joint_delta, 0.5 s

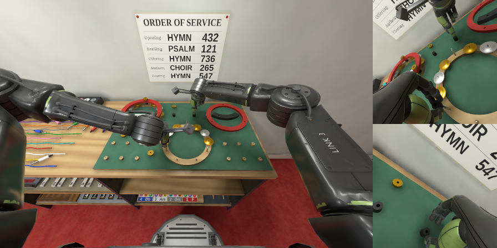R joints 94 11 -107 64 66 -59 70, 657 -43 63, 0 1 -100, 100 -8 0, 28, tips 15 25 125, 24 68 125, 6 68 125, -10 40 66, -21 39 59. L joints 107 32 -111 131 58 -83 110, 406 89 93, 0 1 -100, -100 -9 0, 9, tips 15 -33 124, 24 -56 125, 6 -60 125, -10 -43 56, -22 -42 51. Torso joints 345. Base. Head 0 46. Camera 104 1 515, 70 0 -72, 0 -100 0

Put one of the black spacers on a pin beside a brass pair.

R500500500500500500500501t500500500i500500500m500500500r500500499l500500500 L481495489495474503509491t501493498i499503499m500504499r500501500l501500500 B500500500
